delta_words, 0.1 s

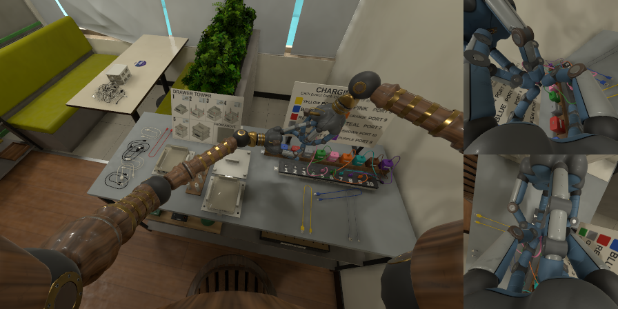R 320 603 515, -31 95 4, 59 15 79, 3, tips 0 -11 178, 12 1 179, -2 11 179, -15 -2 179. L 322 629 515, 100 0 -10, -10 0 -100, 12, tips 0 16 162, 122 0 175, 0 -16 162, -121 0 175. Base. Head 0 54. Camera 885, 0 81 58, 100 0 0

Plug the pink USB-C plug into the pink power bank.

R right 0 close 3t500506497i488499493m501490495r511502494 L right 0 open 29t500515501i516500490m500485501r481500488 B500500500 E500500
